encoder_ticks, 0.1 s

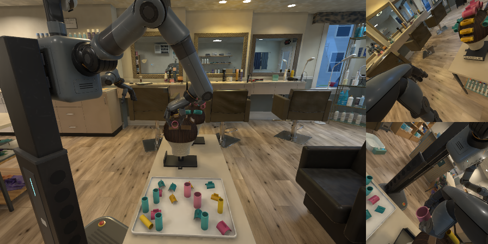R joints 4 122 -57 107 -20 69 11, 288 -410 308, 17 20 -96, -54 84 8, 23, tips 16 24 123, 25 65 125, 6 64 124, -14 42 56. L joints 24 48 -42 131 20 -89 62, 506 128 332, 0 0 -100, -100 0 0, 96, tips 17 13 122, 29 -106 123, 6 -107 125, -18 -107 121. Torso joints 776. Base. Camera -381 -857 568, 82 49 -30, 51 -86 -1
2089,3439,1397,3268,1821,2834,2177,23,16,24,123,25,65,125,6,64,124,-14,42,56,2321,2589,1569,3541,2277,1036,2757,96,17,13,122,29,-106,123,6,-107,125,-18,-107,121,776,0,0,2048

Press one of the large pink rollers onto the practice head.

2132,3442,1389,3295,1905,2804,2121,8,23,68,103,23,40,115,6,44,114,-13,42,56,2320,2589,1569,3541,2277,1036,2757,96,17,13,122,29,-106,124,6,-107,125,-18,-107,121,776,0,0,2048
